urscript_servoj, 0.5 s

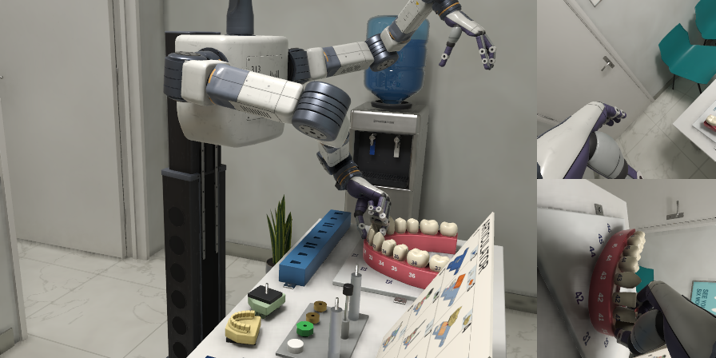R joints 84 -1 -122 107 -145 102 -99, 453 -7 69, 28 -61 -74, 91 41 0, 9, tips 15 29 124, 15 63 125, 7 44 67, -10 42 60, -21 40 55. L joints 104 68 -66 103 -98 94 -147, 525 361 455, 0 0 -100, -100 0 0, 96, tips 15 12 123, 21 -106 124, 4 -106 125, -13 -107 122, -28 -104 102. Torso joints 705. Base. Camera 915 -1135 534, -54 80 -27, 83 56 2
servoj([1.4620, -0.0166, -2.1308, 1.8755, -2.5333, 1.7752, -1.7205]) # right
rq_move(232) # right
set_thumb([0.015, 0.029, 0.124]) # right
set_index([0.015, 0.063, 0.125]) # right
set_middle([0.007, 0.044, 0.067]) # right
set_ring([-0.010, 0.042, 0.060]) # right
set_little([-0.021, 0.040, 0.055]) # right
servoj([1.8074, 1.1843, -1.1547, 1.7949, -1.7101, 1.6375, -2.5671]) # left
rq_move(0) # left
set_thumb([0.015, 0.012, 0.123]) # left
set_index([0.021, -0.106, 0.124]) # left
set_middle([0.004, -0.106, 0.125]) # left
set_ring([-0.013, -0.107, 0.122]) # left
set_little([-0.028, -0.104, 0.102]) # left
set_torso([0.705])
set_base([0.000, 0.000, 0.0000])

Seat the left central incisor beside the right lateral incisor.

servoj([1.4976, -0.0079, -2.0989, 1.9097, -2.4971, 1.7996, -1.7273]) # right
rq_move(214) # right
set_thumb([0.015, 0.025, 0.125]) # right
set_index([0.015, 0.067, 0.125]) # right
set_middle([0.006, 0.044, 0.067]) # right
servoj([1.8079, 1.1851, -1.1544, 1.7962, -1.7097, 1.6380, -2.5666]) # left
